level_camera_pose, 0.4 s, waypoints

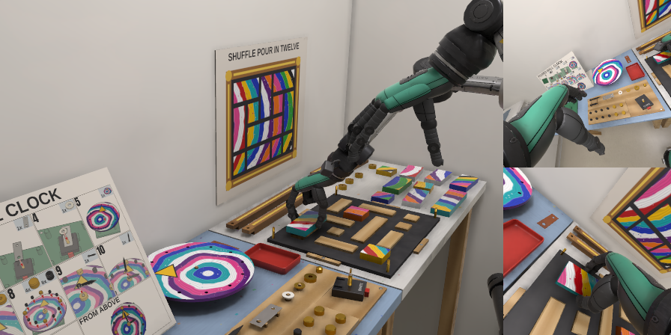R 139 535 1211, 0 100 0, -83 0 56, 45, tips 14 16 124, 23 76 125, 6 76 125, -10 42 56, -22 42 51. L 216 238 781, 0 100 0, 96 0 -28, 96, tips 15 12 123, 21 -106 124, 4 -106 125, -13 -107 122, -28 -104 102. Base. Camera 574, 0 32 95, 100 -1 0
R535634553500600500417500556045t500500500i500500500m500500500r500500500l500500500 L554559445500600500596500472096t500500500i500500500m500500500r500500500l500500500 B500500500

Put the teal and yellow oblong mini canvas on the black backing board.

R535636553502600499418502556030t501515497i499493499m500492498l501499500
